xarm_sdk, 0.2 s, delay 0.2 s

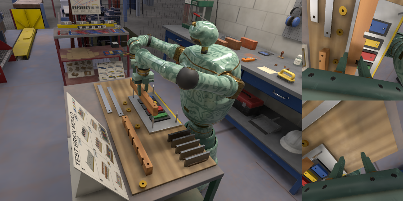R 424 -300 992, 0 0 -100, -30 -95 0, 46. L 474 -7 1014, 1 1 -100, -100 -1 -1, 28. Base. Camera 818 854 1564, -35 -76 -54, -92 39 5
right.set_servo_cartesian([423.9, -300.3, 992.0, 179.8, 0.1, -17.6])
right.set_gripper_position(355)
left.set_servo_cartesian([474.3, -7.2, 1014.2, -179.5, 0.4, -89.4])
left.set_gripper_position(216)
base.move(0.0, 0.0, 0.0)

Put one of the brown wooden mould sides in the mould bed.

right.set_servo_cartesian([423.7, -300.3, 992.0, 179.8, 0.0, -17.5])
left.set_servo_cartesian([475.1, -5.7, 1003.5, -180.0, -0.5, -90.3])
left.set_gripper_position(138)
